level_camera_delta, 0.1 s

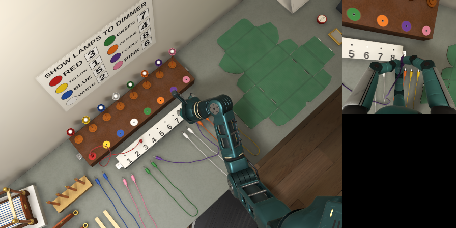R 61 1330 436, -13 92 37, 94 -1 34, 4, tips 0 -5 150, 16 10 152, -6 4 151. Base. Camera 2211, 0 96 30, 100 0 0

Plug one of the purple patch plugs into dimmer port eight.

R495500503480527504533t500528479i462479467m535480465
